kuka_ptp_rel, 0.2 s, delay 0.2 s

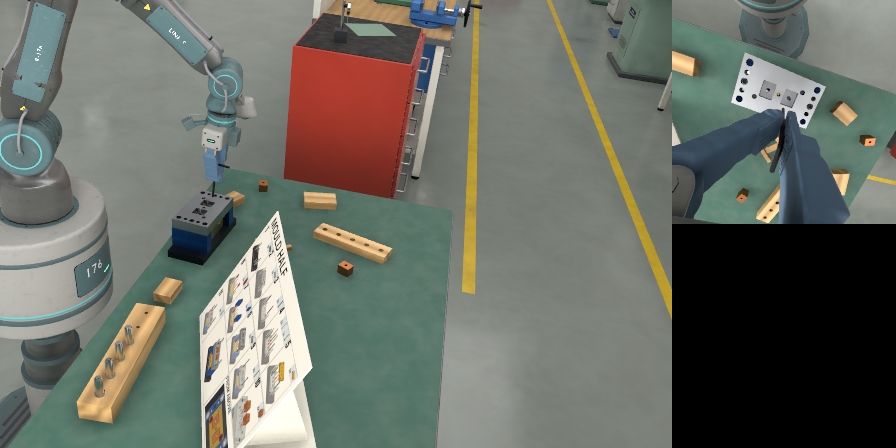R joints -23 12 122 4 50 18, 393 168 177, -10 2 -99, -4 100 2, 4. Torso joints 195. Base. Camera 906 -1093 924, -14 83 -53, 97 23 11

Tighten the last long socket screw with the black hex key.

PTP_REL {A1 -2.42, A2 2.67, A3 -3.76, A4 -1.80, A5 3.09, A6 -12.59}
GRIP(0.0)
